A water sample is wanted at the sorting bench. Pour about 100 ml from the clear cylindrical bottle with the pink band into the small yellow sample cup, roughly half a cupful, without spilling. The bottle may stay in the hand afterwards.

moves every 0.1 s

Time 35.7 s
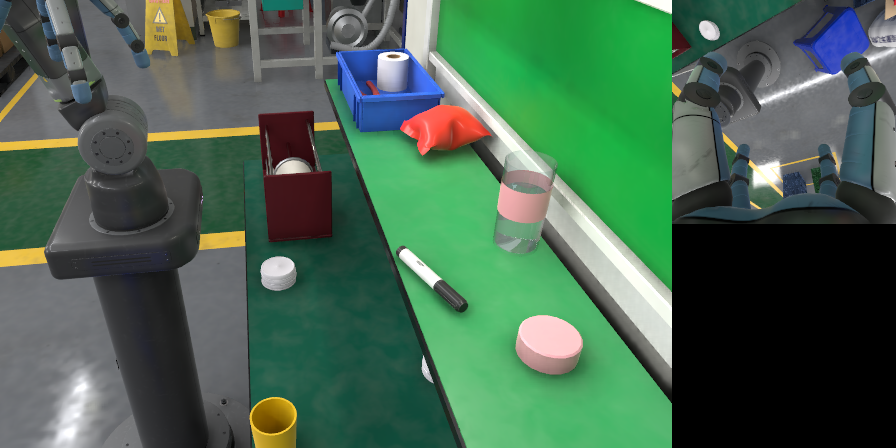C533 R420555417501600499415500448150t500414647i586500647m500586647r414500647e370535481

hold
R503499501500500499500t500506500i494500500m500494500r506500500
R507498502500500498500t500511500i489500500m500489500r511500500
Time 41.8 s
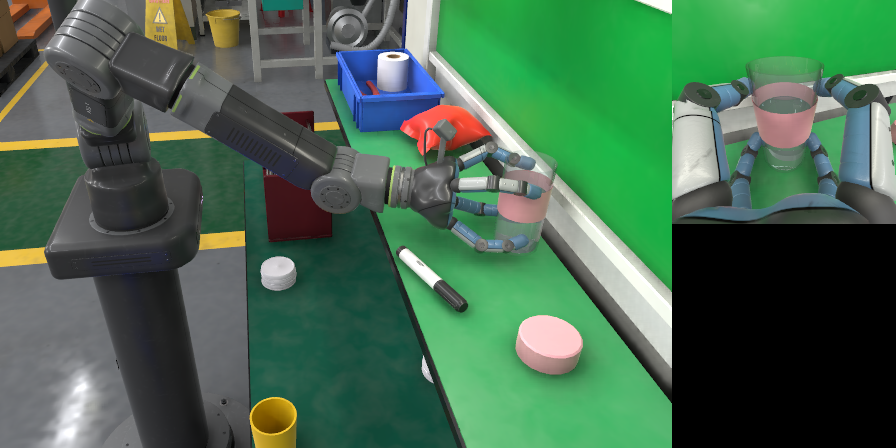C533 R562602422598503483486571431089t500447647i552501647m501551647r450499647e420556441

Rt500513498i481499497m499480496r519501496
Rm498483497
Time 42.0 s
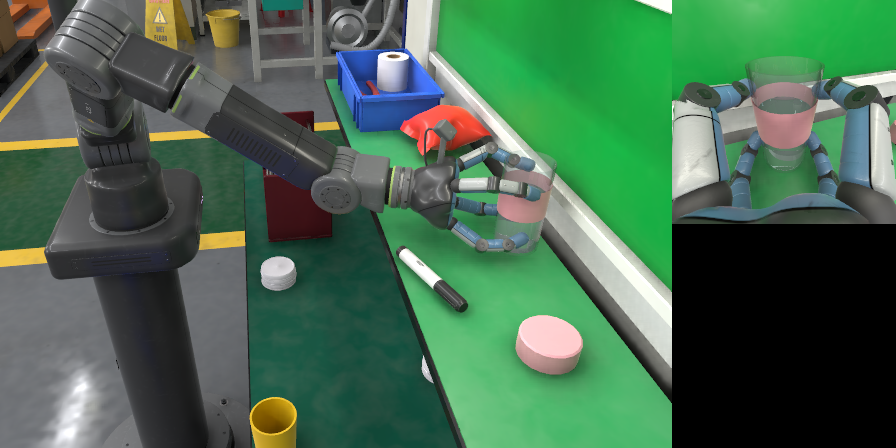C533 R562602422598504483486571431085t500448646i550502646m502549646r452498646e420556441

R500499500i485497498r516503497
R500496500i485496498m496484498
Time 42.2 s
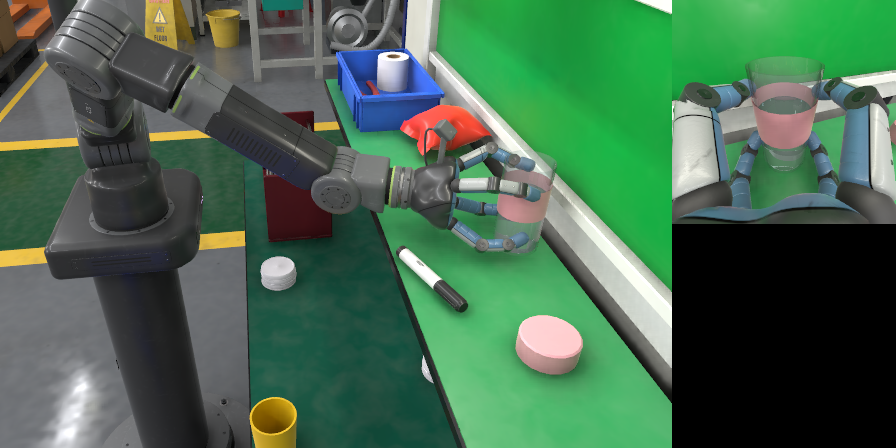C533 R562602422599504483486571431085t500448646i550503646m502549646r452498646e420556441

R499491499i485495498r515504498
R498481498
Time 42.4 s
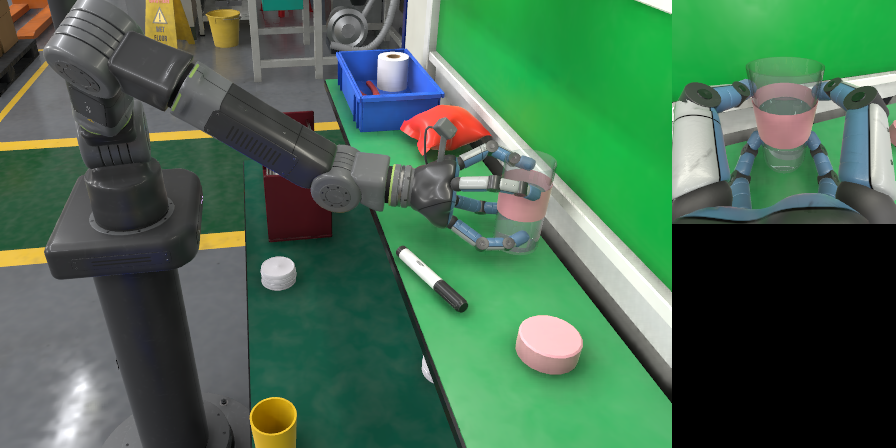C533 R562601422598504483486571431085t500448646i549503646m502549646r452498646e420556441

R496472495i486493498m496484497r516505497
R491461489
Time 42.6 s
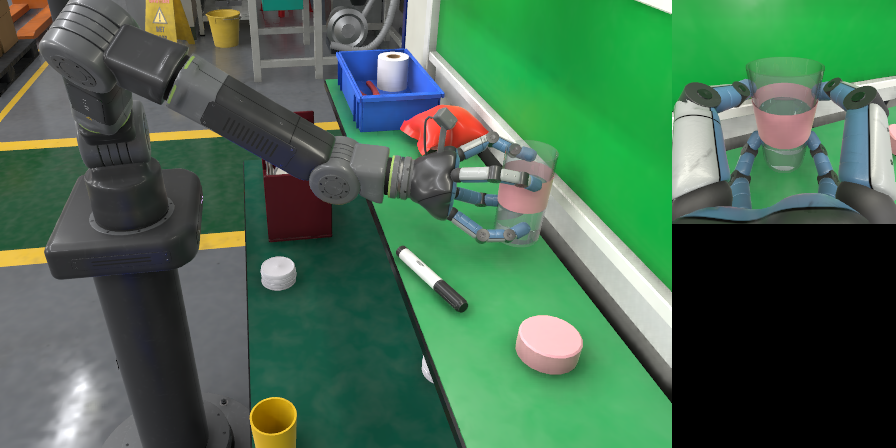C533 R561596421598504483486571431085t500448646i549503646m502549646r452498646e419554442

R485455482
R476452474i486492498m495484497r516506497
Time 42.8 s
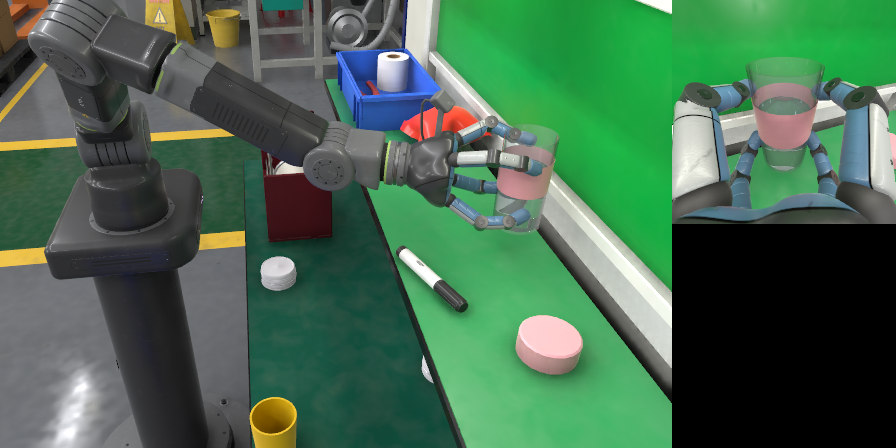C533 R559589418598503483486571431085t500448646i549503646m502549646r452498646e415552443

R468454468
R460460463i486491498m494484497r516507497
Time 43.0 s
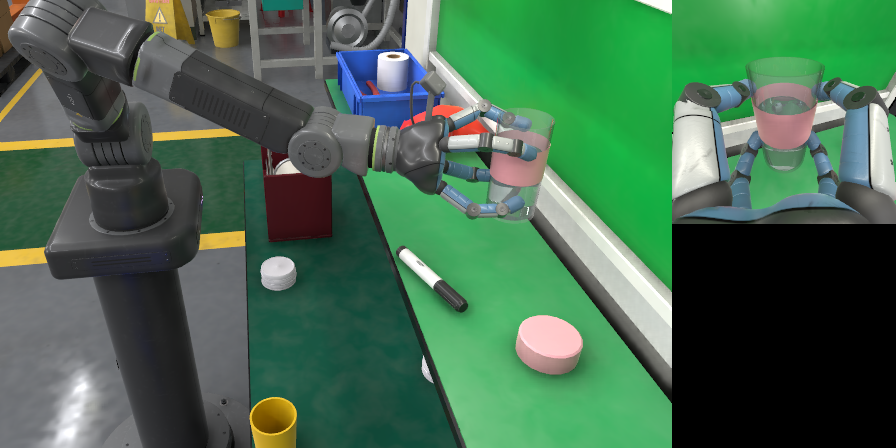C533 R554582413598504483485571431085t500448646i549503646m502549646r452498646e409550443

R454467461500501500500
R448478461500502500500i486490498r516508497
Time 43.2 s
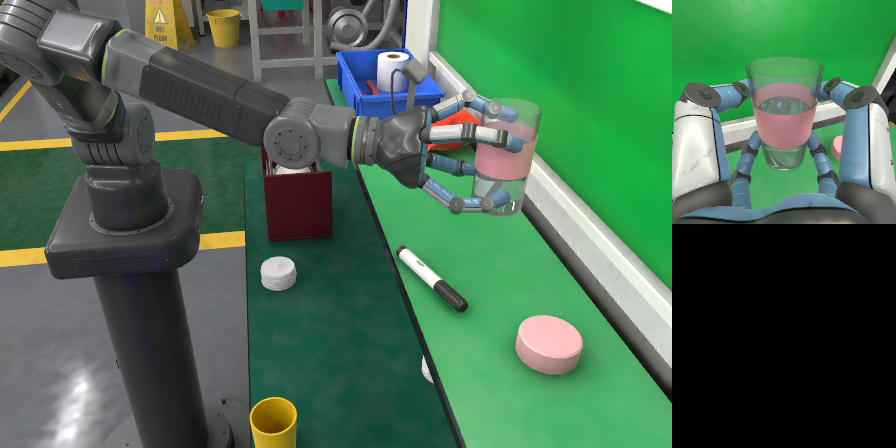C533 R547577407598504482485571431085t500448646i549503646m502549646r452498646e402551441

R443488463500503500500
R440501468500504500500e444515492
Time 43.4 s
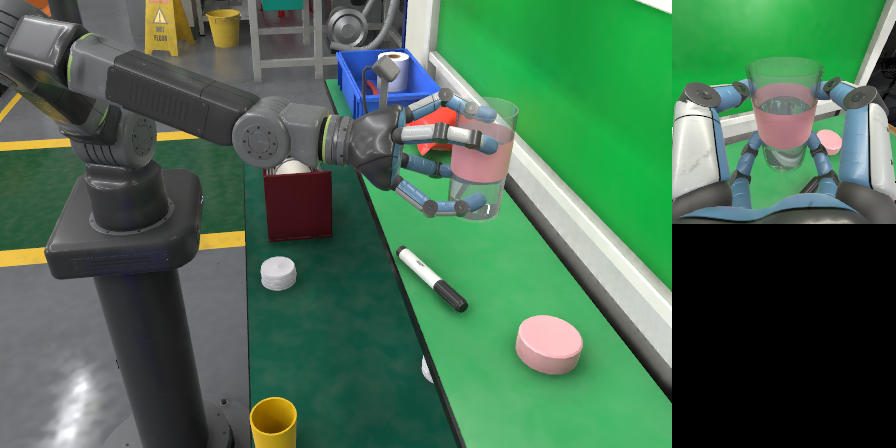C533 R538575400598504481483571431085t500448646i549502646m502549646r452498646e393553439

R439512473500504500500i486489498m493484498
R440523481500504500500
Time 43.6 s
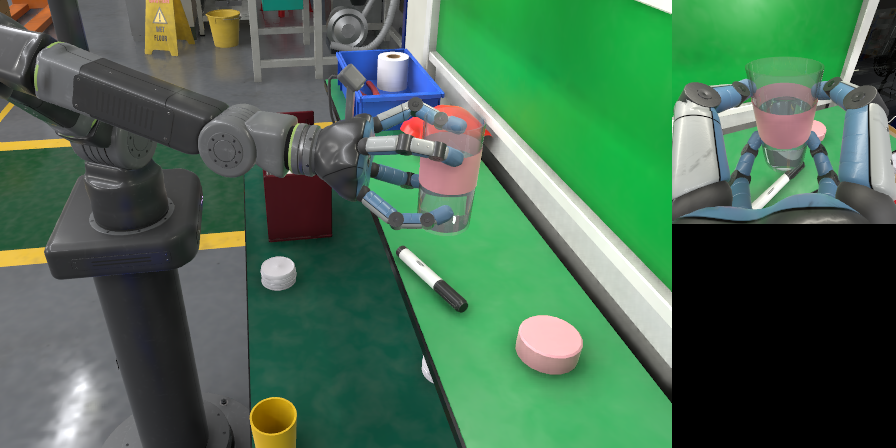C533 R528577396597504478482571432085t500448646i550502646m502549646r452498646e384555438

R441532487501504500500i485488497m492484497r516508497
R445539495504504501500
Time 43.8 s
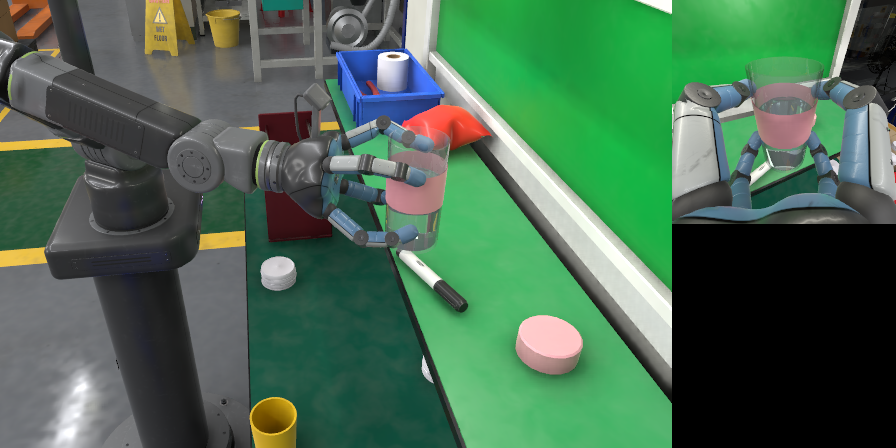C533 R519582393597504476480571432085t500448646i550502646m502549647r452499646e376557438

R448545499506504503500
R452548505509504505500m491484497r517509497e467504514
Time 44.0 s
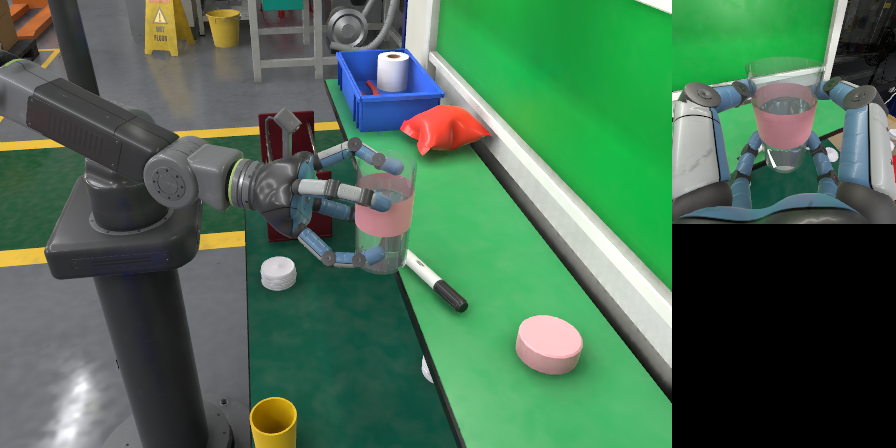C533 R511590393596507474477573435085t500448646i549502646m502549646r452499646e370557440

R454551508511504506500e469505513
R457552511513504506500e471506512
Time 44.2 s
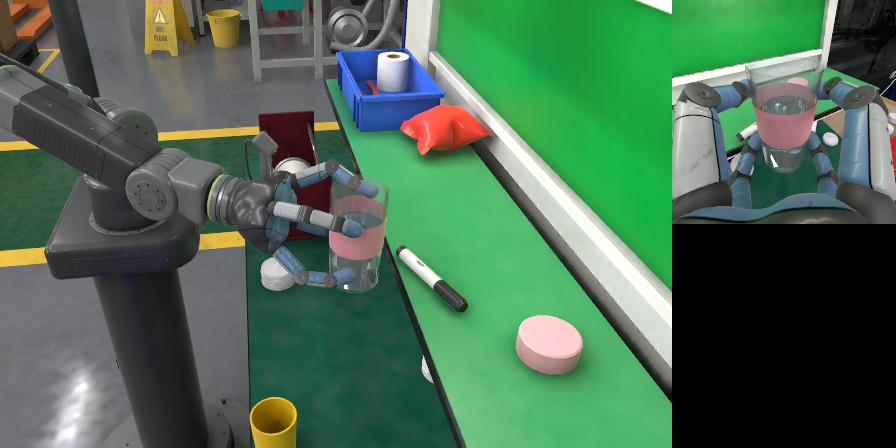C533 R503598394595512472473576440085t500448646i549502646m502549647r452499646e365557442

R460554513514503507500e473507511
R462555516515503507500e476508509
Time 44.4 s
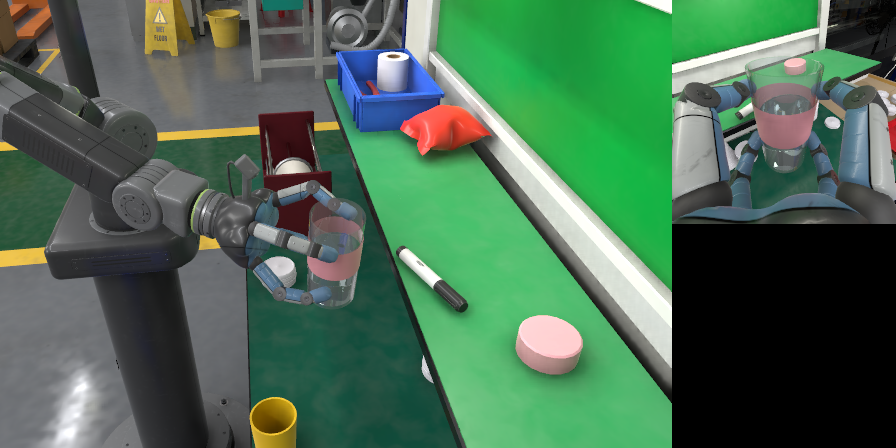C533 R497607396594517472469579447085t500448646i549502646m502549647r452499646e361558444

R463556517515503507500i486488498m490484497r517510497e477510508
R465557519515503507500e478512506
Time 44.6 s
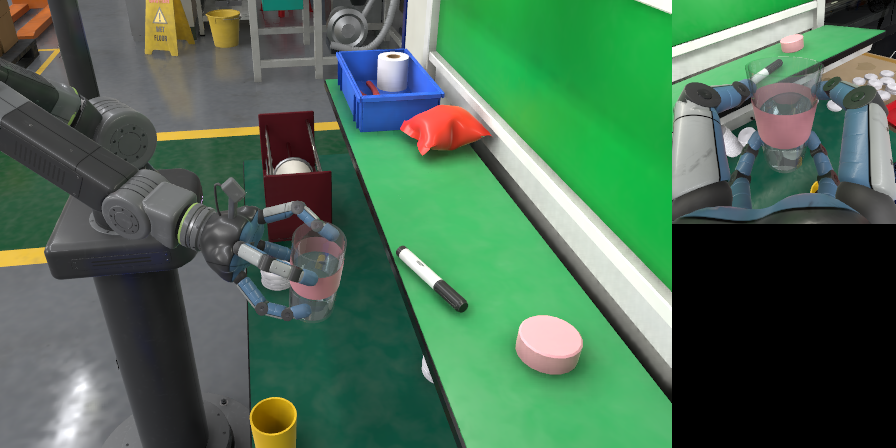C533 R491616398593524472465582454085t500448646i550502646m502549647r452499646e357560445

R466557519515502507500e479514504
R468558520515502507500e481515502
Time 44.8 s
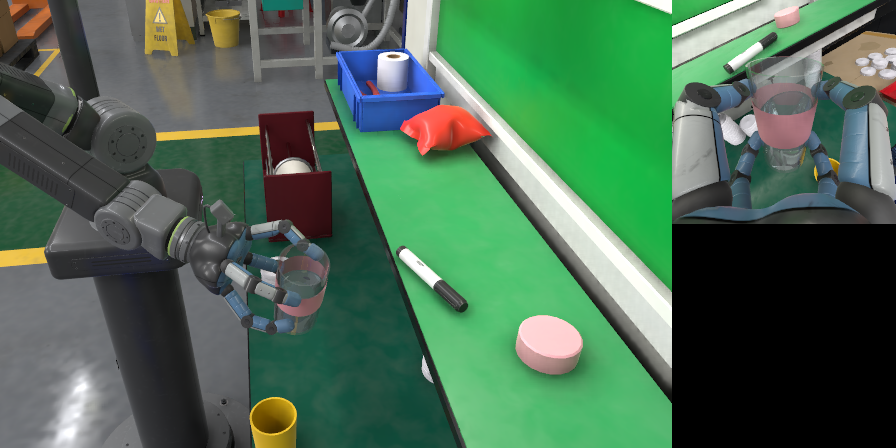C533 R485625401592529473462584461085t500448646i550502646m502549647r452499647e354562446

R468558520515502507500r516511496e481517501
R469558521515502507500
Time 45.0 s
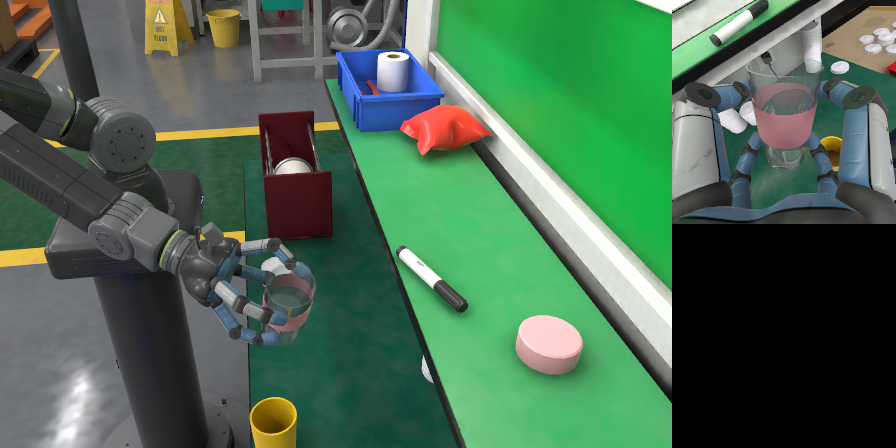C533 R480635404590535474458585468085t500448646i550502646m502549647r452499646e351564446

R469558520514502506500
R471556520514501506500m489484496
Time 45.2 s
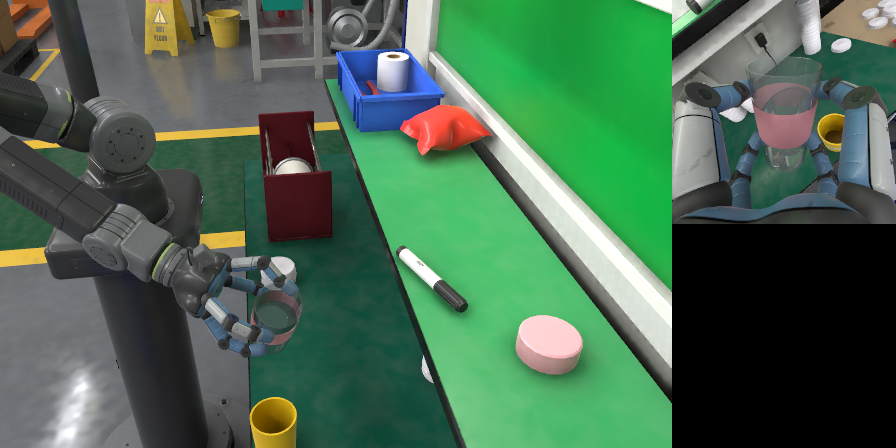C533 R475644407588540476454586475085t500448646i550502647m502549647r452499646e348567446

R473552518512501505500
R477545515510501505500
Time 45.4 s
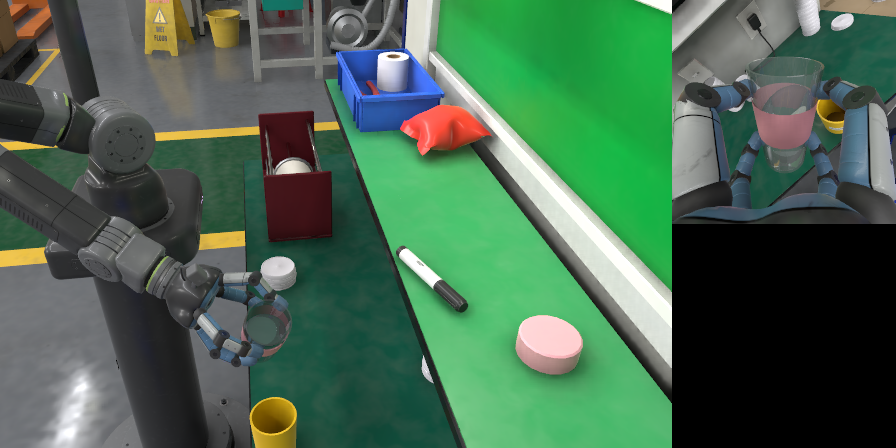C533 R471653410587544478452586481085t500448646i550502647m502549646r452499646e345571445

R481537512508501504500e489519498
R487527509506501503500
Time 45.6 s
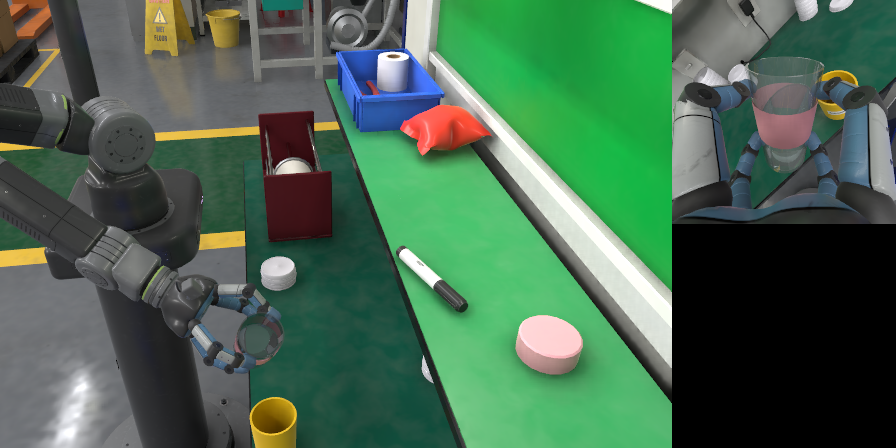C533 R468659412586547480450585485085t500448646i550502647m502549646r452499646e343574445

R491518506
R495510504502500501500
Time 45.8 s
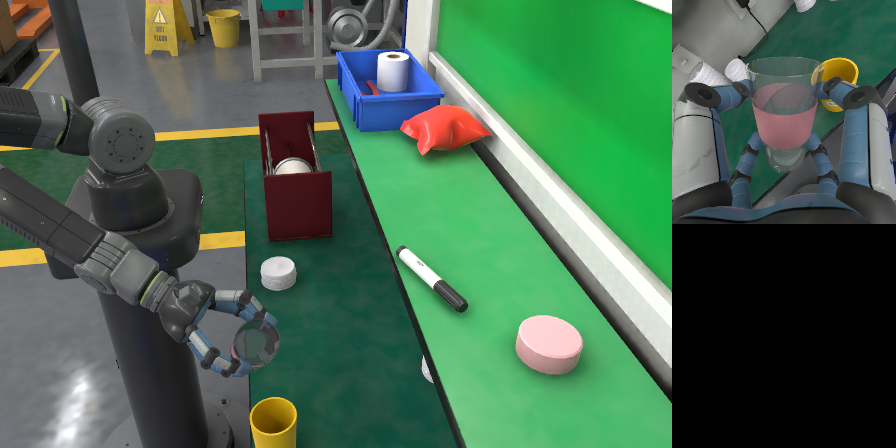C533 R466662413585548480449585487085t500448646i550502647m502549646r452499646e342576444

hold
hold
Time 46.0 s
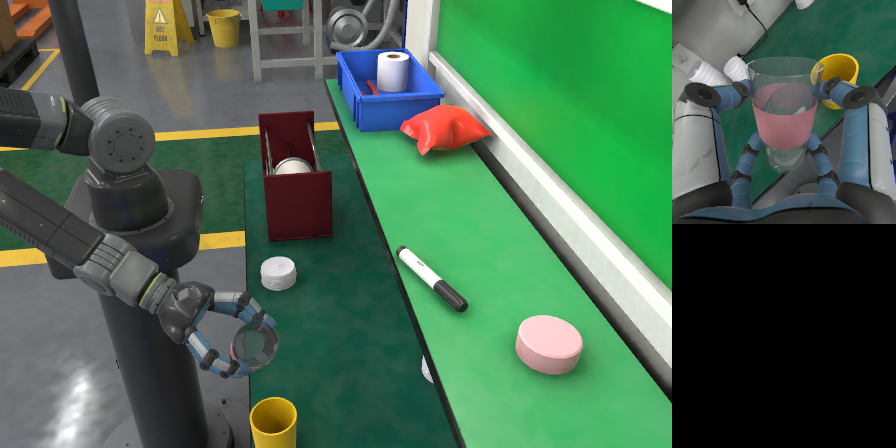C533 R466662413585548481449585487085t500448646i550502647m502549646r452499646e342577444

hold
hold
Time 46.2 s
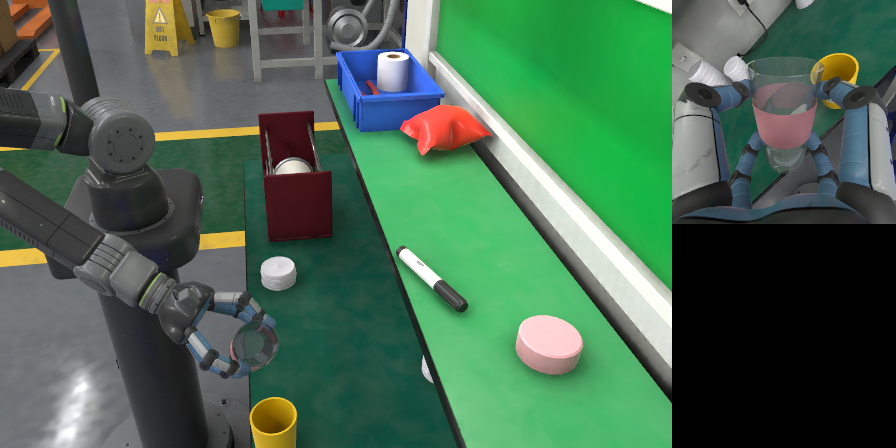C533 R466662413585548481449585487085t500448646i550502647m502549646r452499646e342577444

R501502498502500501500
R501505496505500502500
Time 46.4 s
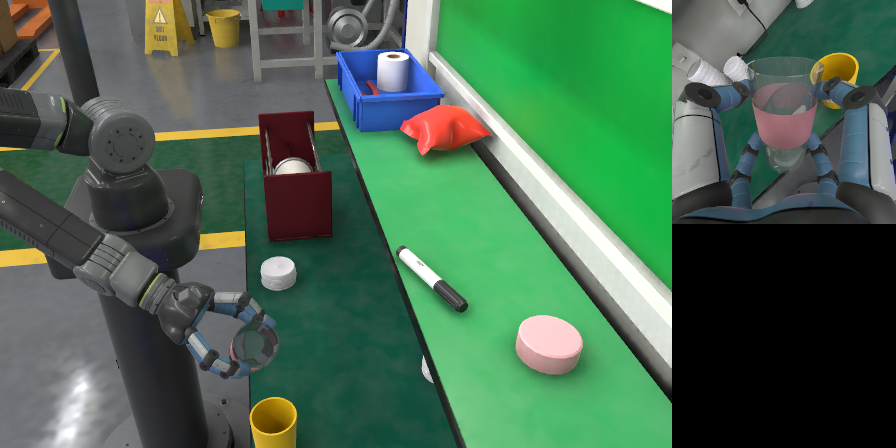C533 R466663413585549481448585488085t500448646i550502647m502549646r452499646e342577444

R503511493509500503500
R504515490512500505500
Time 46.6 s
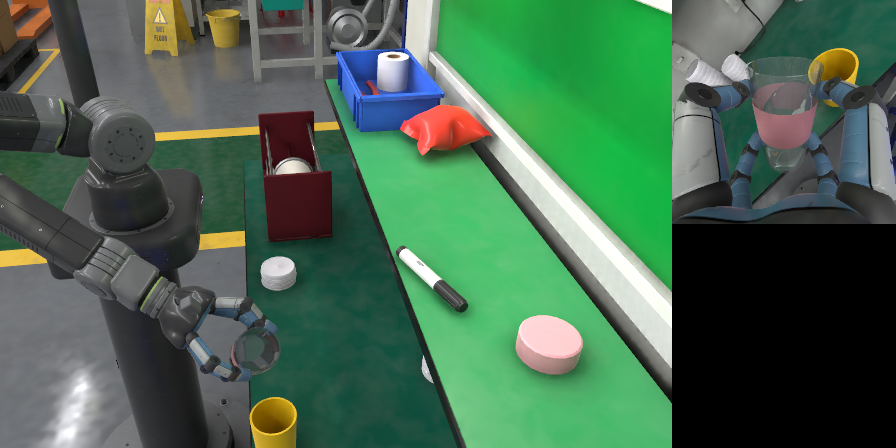C533 R466665412584551483447584492085t500448646i550502647m502549646r452499646e341580443

R504516488515500506500t500514498i481498496m498480496r520501496
R504513488517500507500
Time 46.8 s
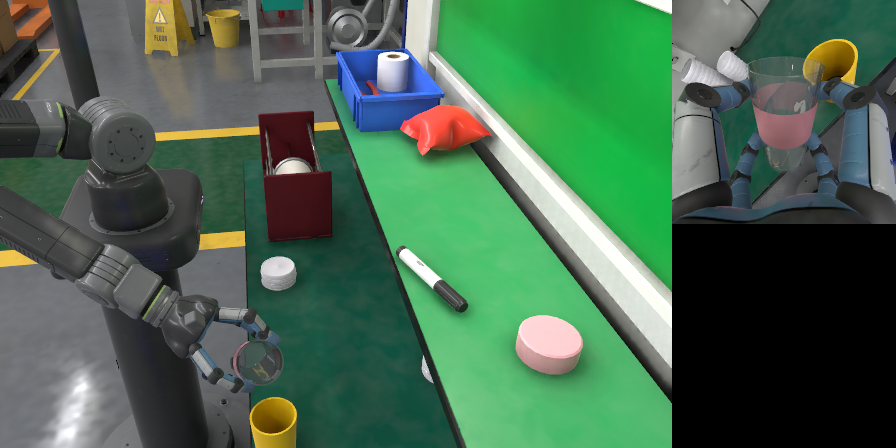C533 R467667410582556488444583498084t500449646i549503646m502549646r452498646e341585441

R502506492518500507500
R502499496518500507500
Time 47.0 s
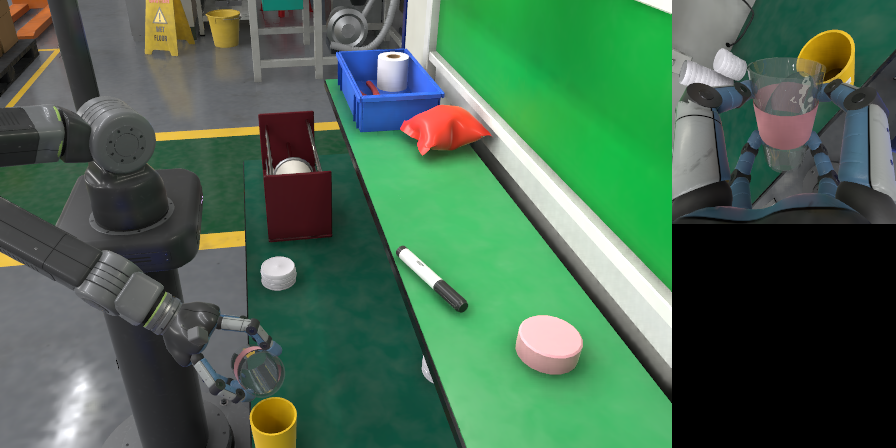C533 R468669409580560493441580507083t500450646i549505646m503549646r454497646e340590440

R501495499516500506500
R501493499514500505500
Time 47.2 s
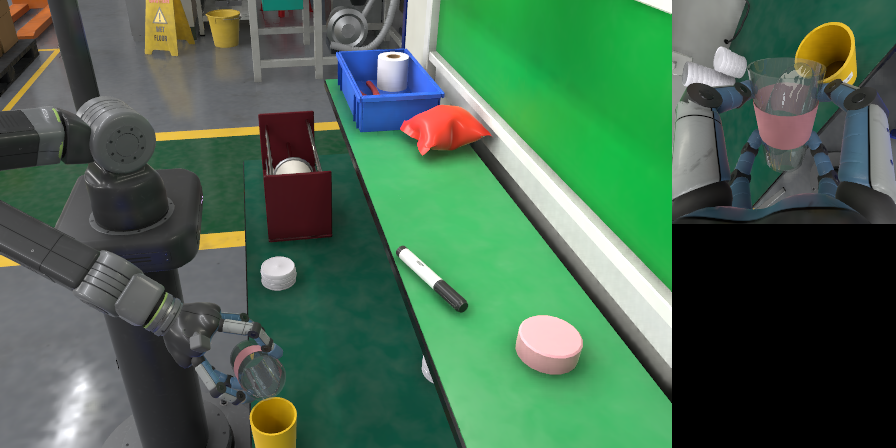C533 R468668409578563499438577514083t500450646i549505646m503549646r454497646e340592439

R500494500511500504500
R500495499509500504500t500514498i480495497m497479496r519503496
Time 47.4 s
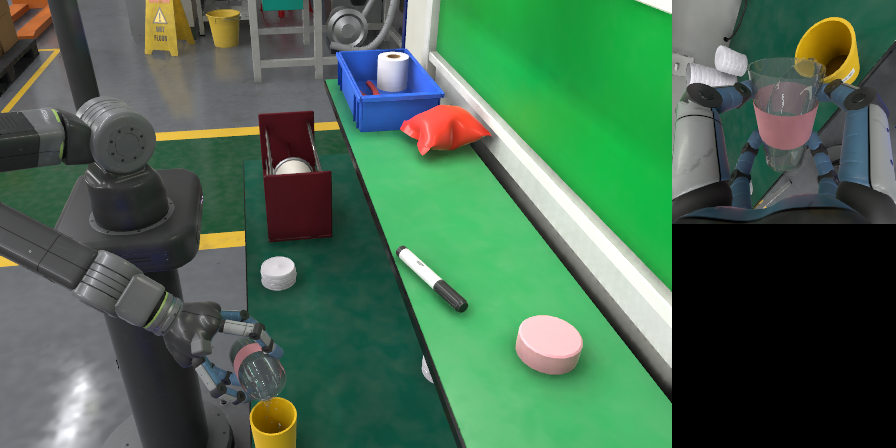C533 R468667409576565503436574518083t500450646i549505646m503549646r454497646e341593438

R500495499508500503500e505496496
R500496499507500503500e506496496
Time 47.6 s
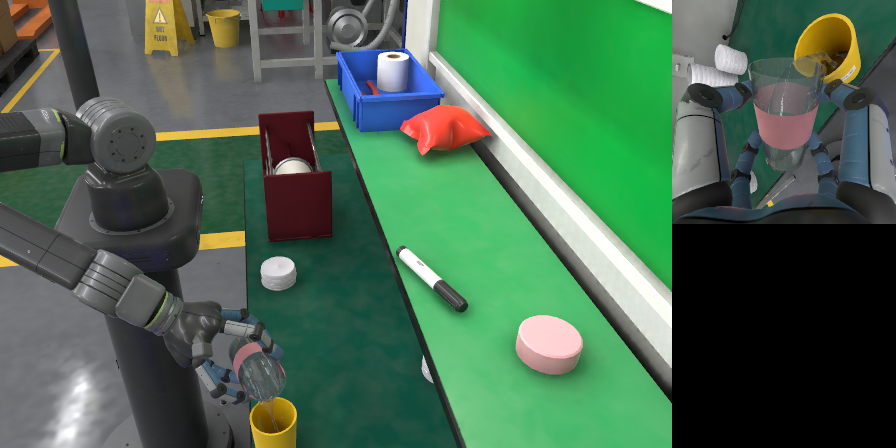C533 R468667409575566506434572521082t500451646i549505646m503549646r455497646e341593437

R500496499507500503500
R500496499507500503500
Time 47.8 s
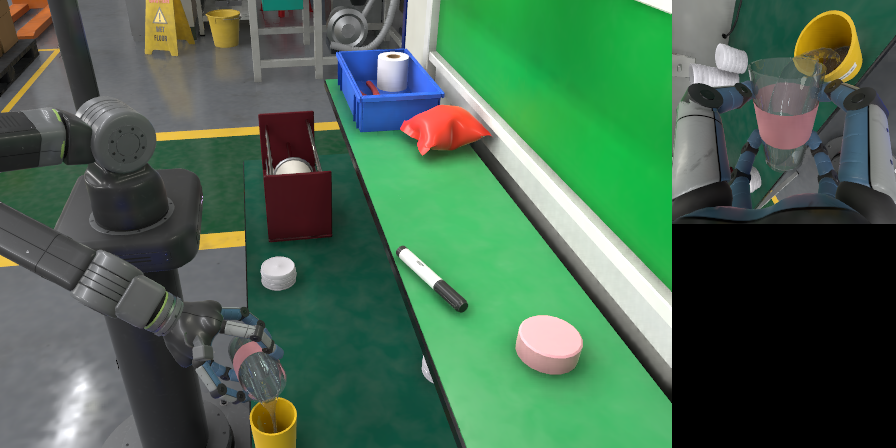C533 R468666409574567508433570524082t500451646i549505646m504548646r455496646e342592437

R501496499507500503500
R501496499507500503500
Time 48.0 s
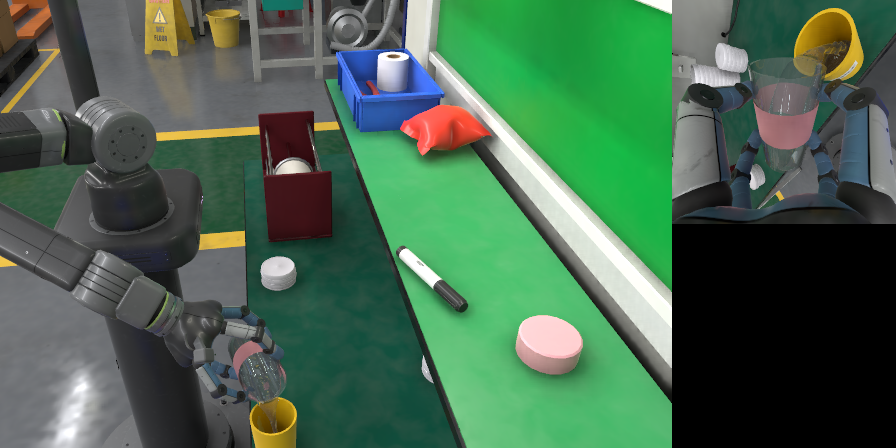C533 R468666409573568510432569526082t500451646i549505646m504548646r455496646e343592436

R500497498507500503500
R500496498507500503500
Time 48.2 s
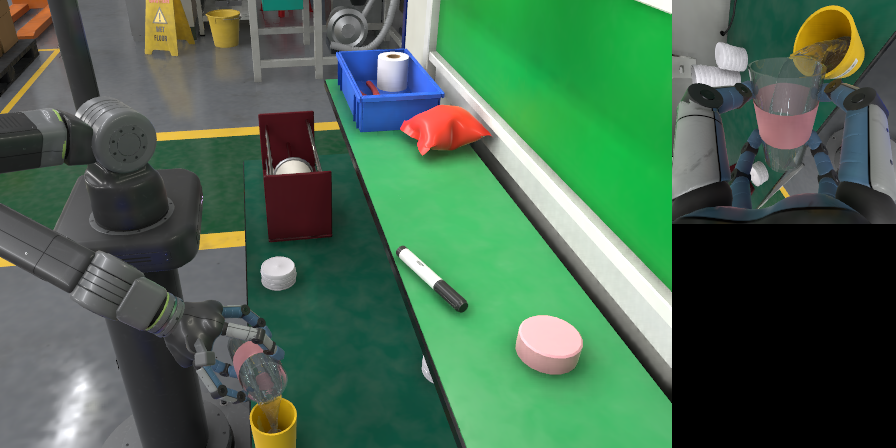C533 R468665408571569513431566529081t500451646i549505646m504548646r455496646e344592435

R500497499
R500498500503500501500
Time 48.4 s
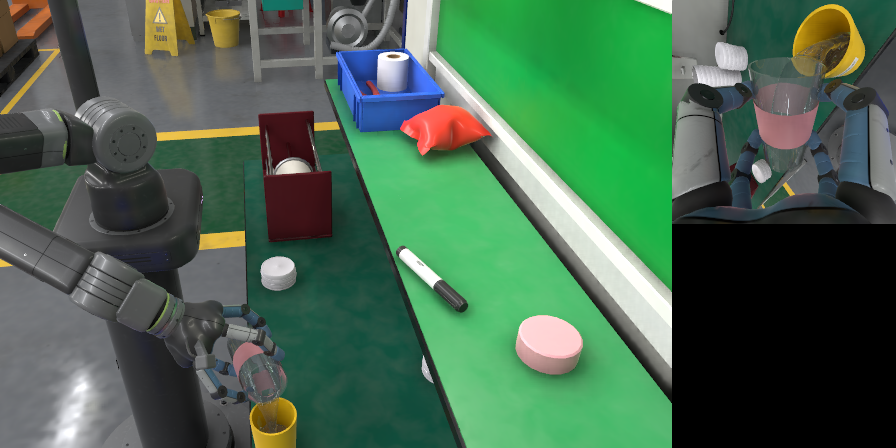C533 R468665408570569515430564531081t500451646i549505646m504548646r455496646e345592435

R500499500
hold
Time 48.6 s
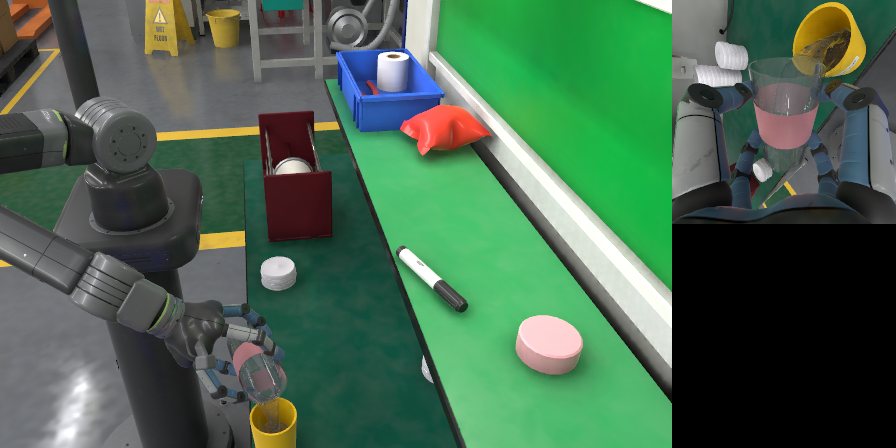C533 R468665408570570516430564531081t500451646i549505646m504548646r455496646e345592435

hold
hold
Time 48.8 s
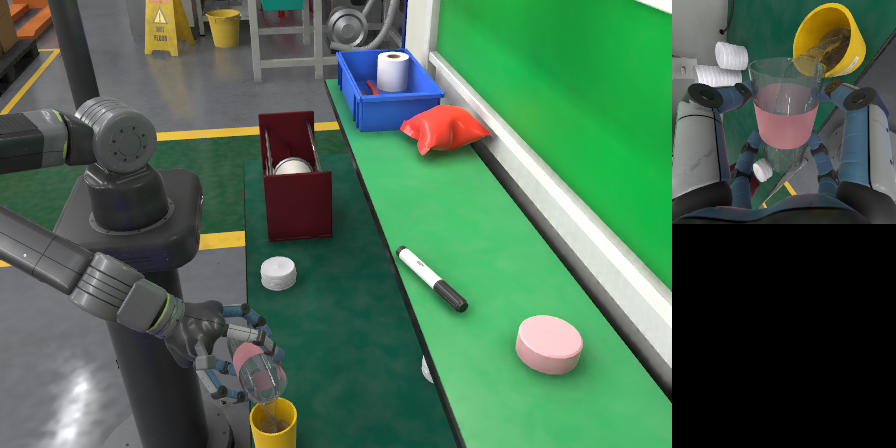C533 R468665408570569516430564531081t500451646i549505646m504548646r455496646e345592434

R500500501497500499500
R499501501494500498500
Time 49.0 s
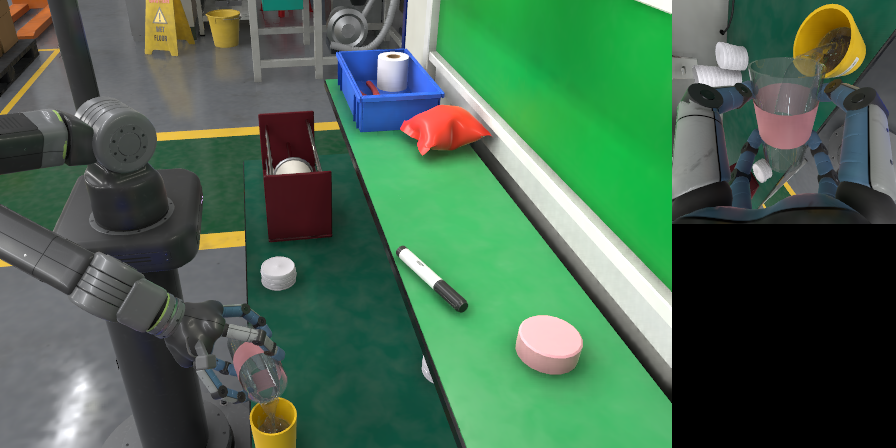C533 R468665408571569515430565531081t500451646i549505646m504548646r455496646e345592435

R499504502489500495500
R498505503484500493500
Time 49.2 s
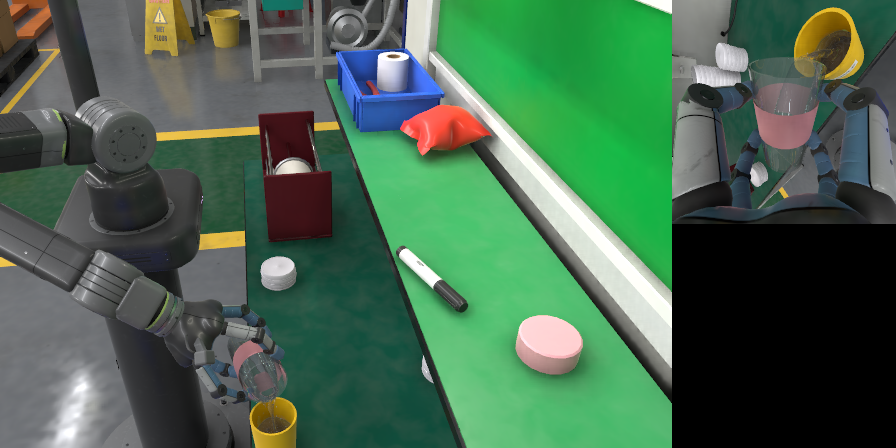C533 R468665408572568511432568527081t500451646i549505646m504548646r455496646e344592436

R499506503480500492500
R499505503478500491500
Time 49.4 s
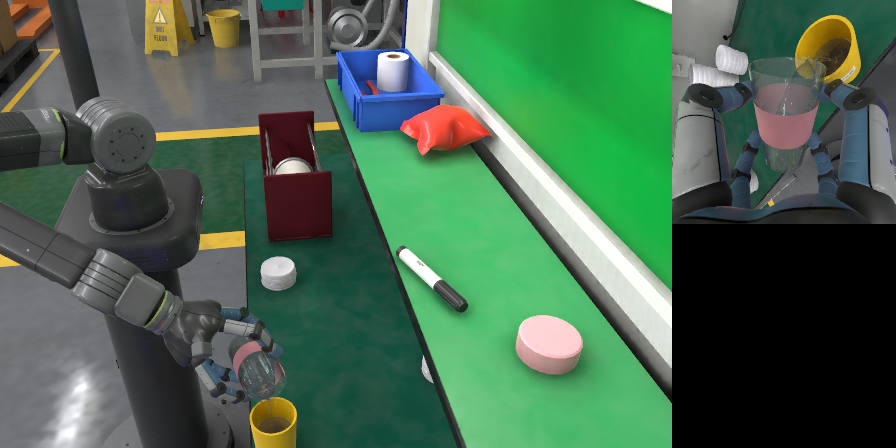C533 R468666409576565503435574519081t500451646i549505646m504548646r455496646e342592437

R501501503477499491500
R502497503477498490500
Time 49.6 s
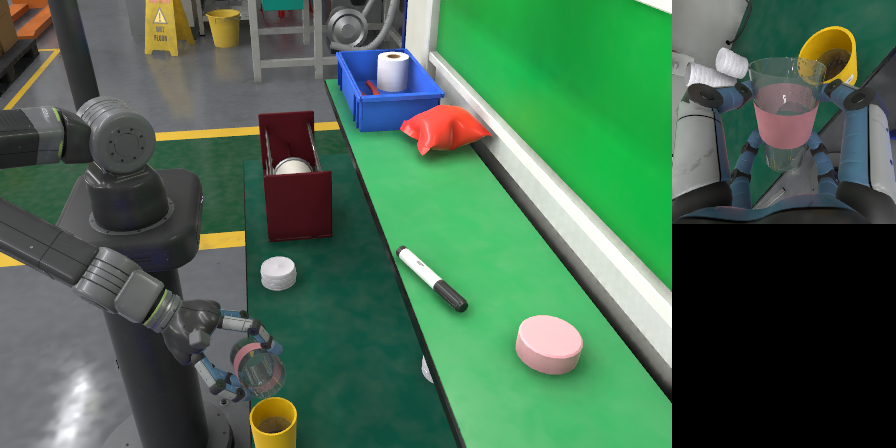C533 R468667409579561496439579509081t500451646i549505646m504548646r455496646e340591439

R506491504477497490500
R507486504477496490500
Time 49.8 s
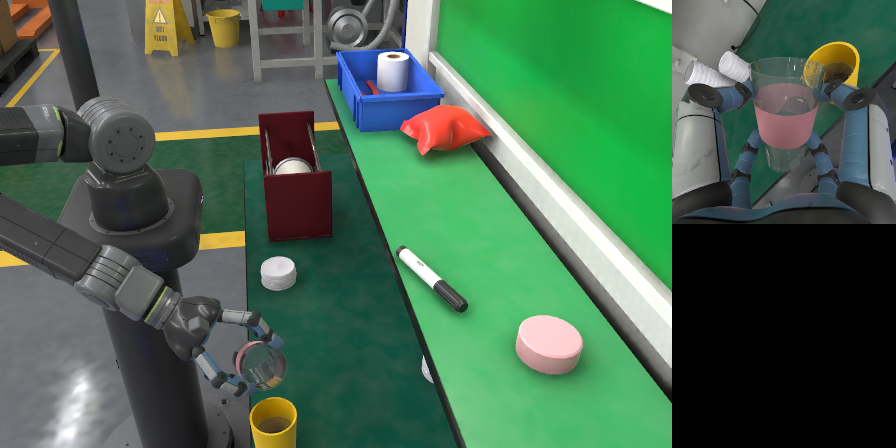C533 R469665409583555490444583497081t500451646i549505646m504548646r455496646e339590440

R509482505477495490500
R510478505478495490500
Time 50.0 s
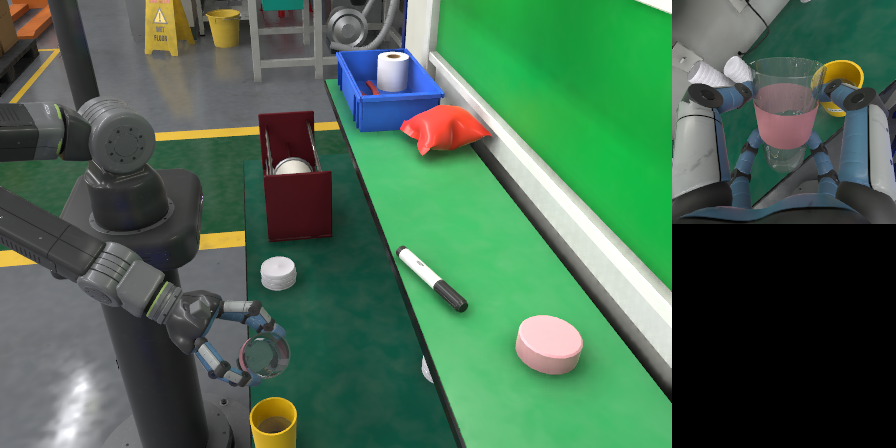C533 R470662410586549485449585485081t500451646i549505646m504548646r455496646e340587441

R511476504478494489500e503491501
R513474503478494489500e501498500
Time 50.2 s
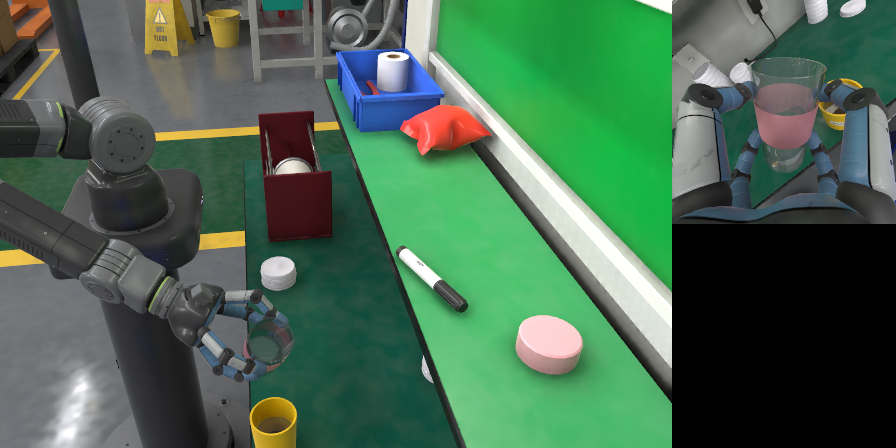C533 R472658410589542483455585474081t500451646i549505646m504548646r455496646e341584441

R513473503478494489500
R514473502479494488500e500505497
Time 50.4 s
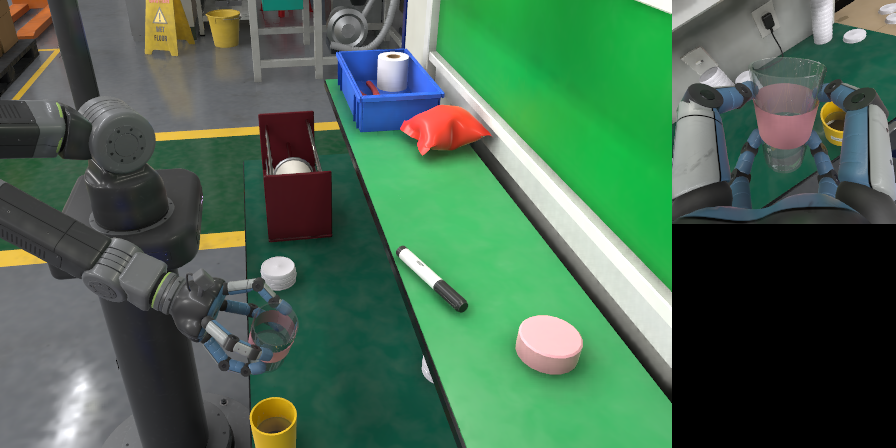C533 R474654411592534481462584462081t500451646i549505646m504548646r455496646e341585441

R514473500479494488500e504503494
R514474499479494487500e505506492
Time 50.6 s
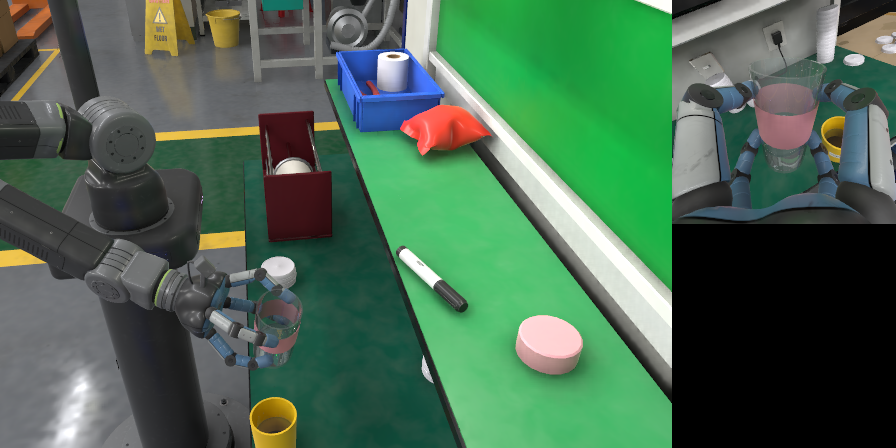C533 R477649411595525481469582452081t500451646i549505646m504548646r455496646e341585441

R514476498479495487500e509504489
R513480497480496488500e512503487
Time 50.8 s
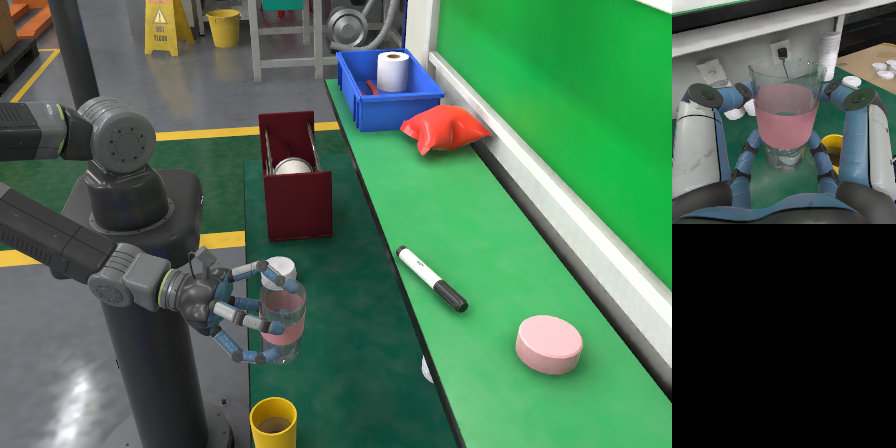C533 R479645411597516482476578442081t500451646i549505646m504548646r455496646e342586439

R510485497484497490500e511504488
R507490497488498492500
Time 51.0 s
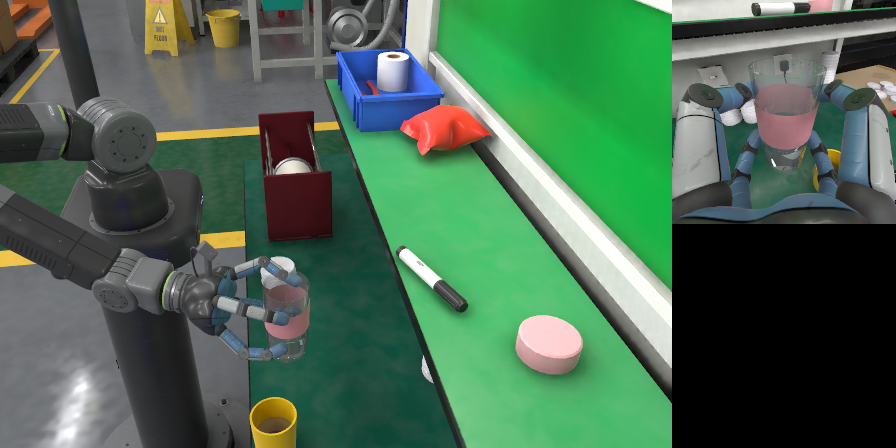C533 R481642410598508482482573434081t500451646i549505646m504548646r455496646e344586437

hold
hold
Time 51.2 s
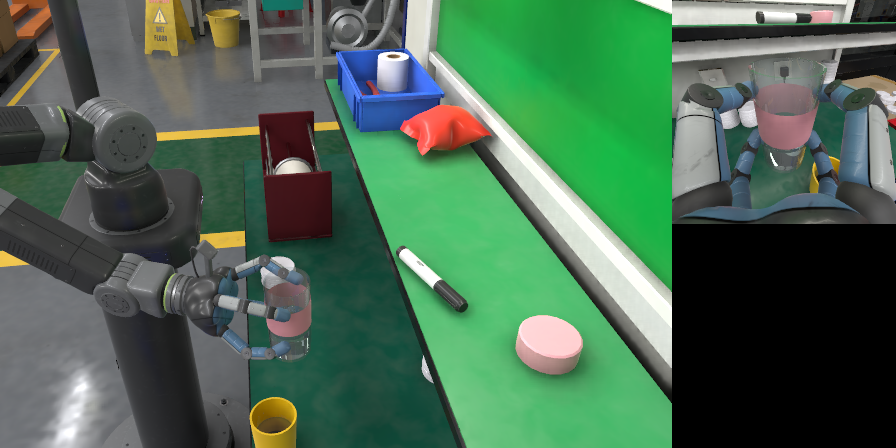C533 R481642410598505482484571432081t500451646i549505646m504548646r455496646e345588436

hold
hold
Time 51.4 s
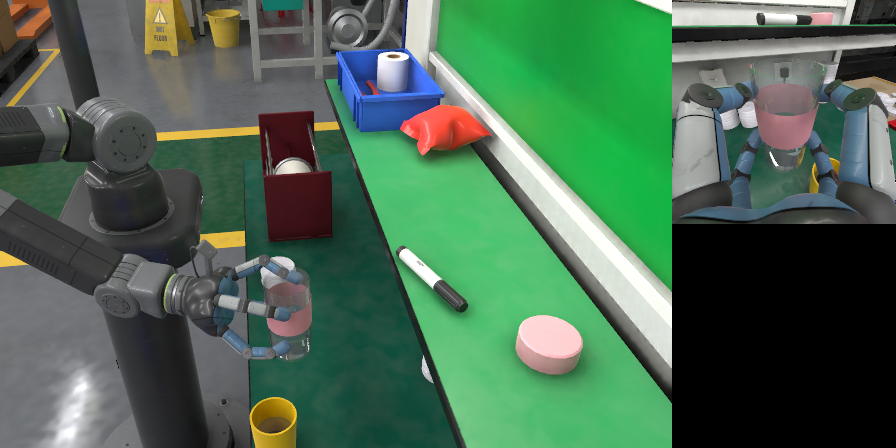C533 R481641410598504483485571431081t500451646i549505646m504548646r455496646e345588436

hold
hold
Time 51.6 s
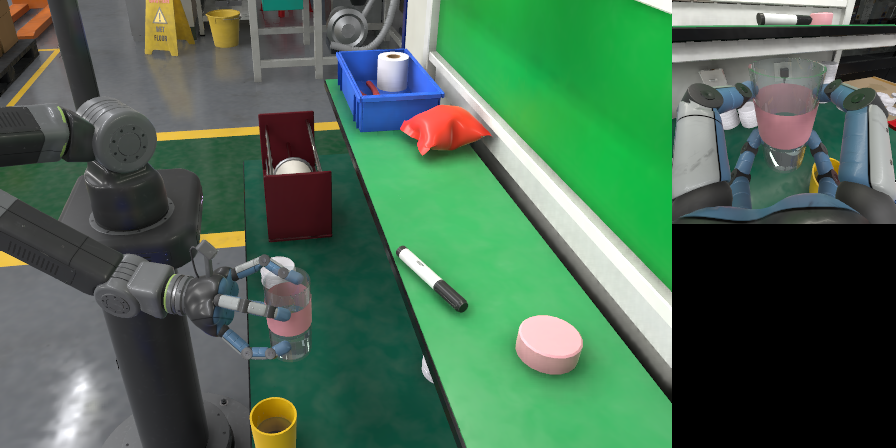C533 R481641410598504483485571431081t500451646i549505646m504548646r455496646e345588436

hold
hold
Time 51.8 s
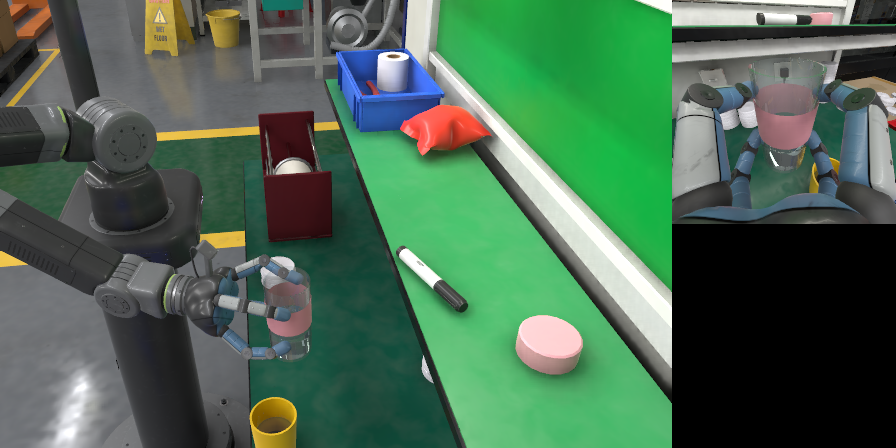C533 R481642410598504482485571432081t500451646i549505646m504548646r455496646e345588436

hold
hold
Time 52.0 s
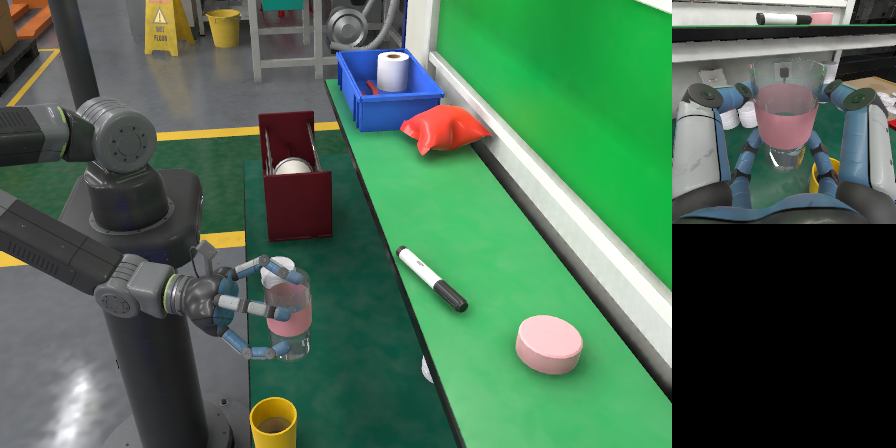C533 R481642410598504482485571432081t500451646i549505646m504548646r455496646e345588436

hold
hold
